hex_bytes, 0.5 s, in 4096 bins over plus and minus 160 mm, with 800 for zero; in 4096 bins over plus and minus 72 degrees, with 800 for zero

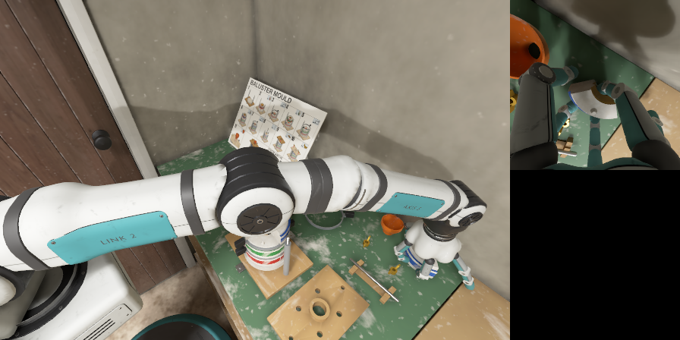R 403 620 328, 17 98 8, 14 6 -99, 111, tips 0 -53 146, 17 -6 149, 61 83 140, -20 27 147, -32 -10 147. Base. Camera 645, -4 66 75, 100 6 0

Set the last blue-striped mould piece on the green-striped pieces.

6CC7A259B8157F678B64E800800800800800800800800800800800800800800800800800800
